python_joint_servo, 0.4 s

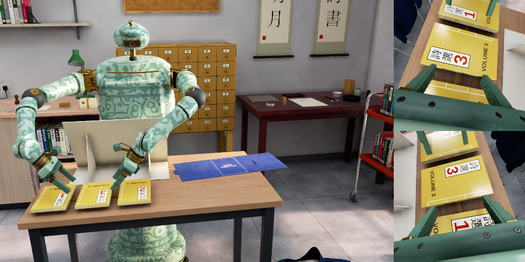R joints 92 35 -122 58 -45 70 -121, 560 -209 80, -8 64 -76, 99 11 0, 91. L joints 92 15 -118 74 -60 32 -58, 534 -36 72, 7 -63 -77, -99 -11 0, 91. Torso joints 351. Base. Camera 1773 255 672, -95 3 -30, 4 100 -1
right.servo_j([1.610, 0.609, -2.124, 1.008, -0.793, 1.225, -2.119])
right.gripper.move(0.091)
left.servo_j([1.604, 0.259, -2.065, 1.294, -1.054, 0.563, -1.010])
left.gripper.move(0.091)
torso.move(0.351)
base.move(0.000, 0.000, 0.000)

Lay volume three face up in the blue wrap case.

right.servo_j([1.691, 0.574, -2.238, 1.162, -0.927, 1.028, -1.836])
left.servo_j([1.699, 0.099, -2.231, 1.216, -1.076, 0.659, -0.894])
torso.move(0.352)
